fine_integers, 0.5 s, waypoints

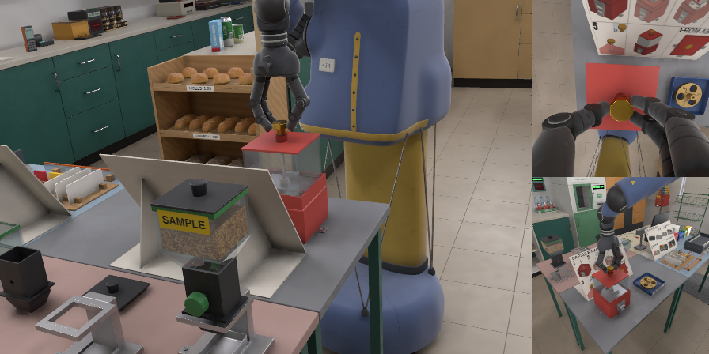R 684 154 278, 0 0 -100, 19 -98 0, 32, tips 0 -28 177, 15 26 179, -15 26 179. Base. Camera 1725 965 654, -71 -60 -36, -61 78 -9
68375,15414,27755,31231,3039,41,3163,0,-2794,17695,1517,2625,17881,-1517,2613,17871,0,0,0

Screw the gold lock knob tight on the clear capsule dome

68499,15412,27639,29617,-10362,25,1324,0,-108,16457,1517,589,17060,-1517,494,17009,-4,-2,1
